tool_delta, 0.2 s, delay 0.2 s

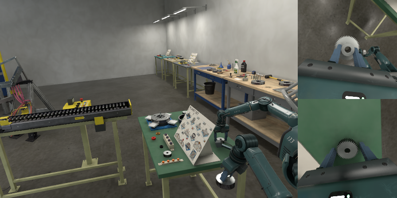R 500 800 1398, 0 100 -1, 100 0 7, 71. L 287 589 718, -20 93 31, 83 -1 56, 36. Base. Camera 819, -2 29 96, 100 8 0

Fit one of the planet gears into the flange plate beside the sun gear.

R500500500500500500474 L501500497500500500464 B500500500
